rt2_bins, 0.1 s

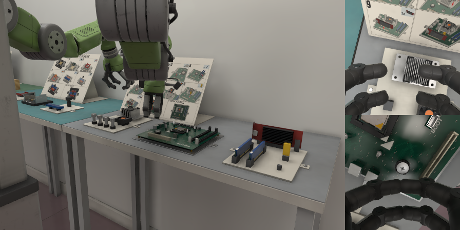R 460 82 950, -3 6 -100, -87 -50 -1, 0, tips 18 -6 130, 18 4 130, -18 6 131, -18 -5 131. L 566 336 1021, 42 8 -90, 18 -98 0, 33, tips 18 24 131, 18 -25 131, -18 -24 131, -18 24 131. Base. Camera -232 -488 1192, 79 56 -25, 58 -82 1

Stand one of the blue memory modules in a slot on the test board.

0 128 128 128 128 128 128 255 128 128 128 128 128 128 128 128 128 128 128 128 128 128 128 128 128 128 188 128 128 128 128 128 128 128 128 128 128 128 128 128 128 128
